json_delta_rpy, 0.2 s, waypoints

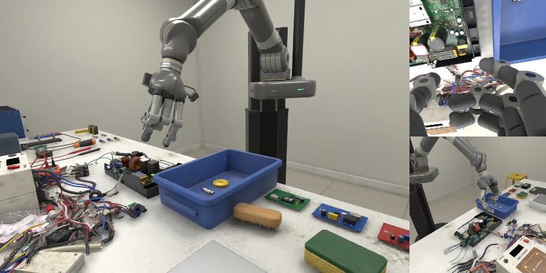R 669 -483 157, 30 -25 -92, 82 56 12, 25, tips 0 -73 176, 30 11 178, 0 -24 130, -30 -24 130. Camera 1273 -342 293, -97 -2 -23, -1 100 -5

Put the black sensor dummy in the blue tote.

{"arm": {"position": {"x": 15.5, "y": -61.2, "z": -21.4}, "rotation": {"roll": 0.2, "pitch": -2.7, "yaw": -3.8}, "thumb": {"thumb_x": 0.0, "thumb_y": -0.2, "thumb_z": -0.1}, "index": {"index_x": 0.0, "index_y": 0.3, "index_z": 0.5}, "middle": {"middle_x": 0.0, "middle_y": 0.0, "middle_z": 0.2}, "ring": {"ring_x": 0.0, "ring_y": 0.0, "ring_z": 0.2}}}
